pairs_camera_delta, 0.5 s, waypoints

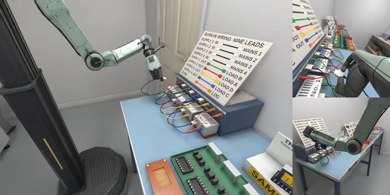R 101 -114 901, 38 79 48, -1 52 -86, 8, tips 22 37 129, 24 74 131, 8 54 76, -14 51 67. Base. Camera 547, -4 -85 -53

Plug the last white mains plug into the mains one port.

position x=+75 y=-5 z=+76 rotation rx=+0.1 ry=-13.7 rz=-8.6 grip=-8 thumb thumb_x=+3 thumb_y=+21 thumb_z=-11 index index_x=+5 index_y=-22 index_z=-14 middle middle_x=+0 middle_y=+0 middle_z=+0 ring ring_x=+0 ring_y=-1 ring_z=+0 | base forward=+0 left=+0 turn_left=+0.0
